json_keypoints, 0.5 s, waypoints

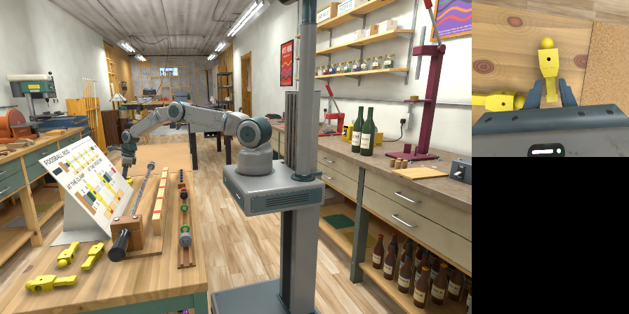R 634 -491 14, 27 -6 -96, 12 -99 10, 30. Base. Camera 408 988 457, -25 -93 -25, -96 27 -3
{"arm": {"points": [601.8, -484.1, 129.5, 631.3, -466.8, 11.8, 637.2, -516.1, 16.6]}, "base": [0.0, 0.0, 0.000]}

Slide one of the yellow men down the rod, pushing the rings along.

{"arm": {"points": [601.7, -484.0, 121.8, 633.1, -481.9, 5.6, 635.5, -501.7, 7.6]}}
